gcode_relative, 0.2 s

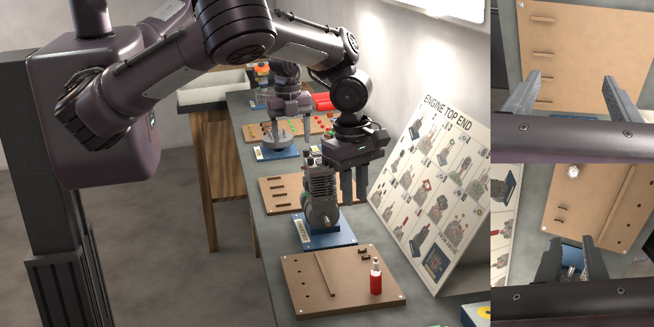R 512 -160 150, 0 0 -100, -92 -40 0, 22. L 454 254 128, 0 0 -100, 100 1 0, 69. Base. Camera 278 -1108 630, 3 93 -38, 99 -8 -11

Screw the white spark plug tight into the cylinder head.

T1 G91 G1 X9.3 Y-33.5 Z-25.9 A-0.2 B-0.1 C17.8 S22.4
T2 G91 G1 X0.1 Y-0.3 Z0.1
